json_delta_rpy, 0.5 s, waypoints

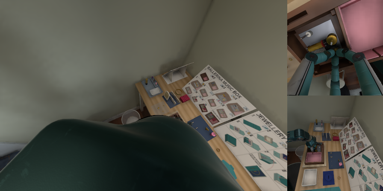R 312 -109 827, -1 1 -100, -100 0 1, 5, tips 0 -10 152, 10 6 153, -9 5 152. Base. Camera 87 30 1607, 43 22 -88, 45 -89 0

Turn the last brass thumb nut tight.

{"arm": {"position": {"x": 0.1, "y": 0.0, "z": 3.5}, "rotation": {"roll": -0.4, "pitch": -0.5, "yaw": 31.7}, "grip": 0.02, "thumb": {"thumb_x": 0.0, "thumb_y": 0.0, "thumb_z": 0.1}, "index": {"index_x": -2.4, "index_y": -0.8, "index_z": -0.3}, "middle": {"middle_x": -0.2, "middle_y": -0.3, "middle_z": 0.2}}, "base": {"forward": 0.1, "left": -0.1, "turn_left": 0.0}}
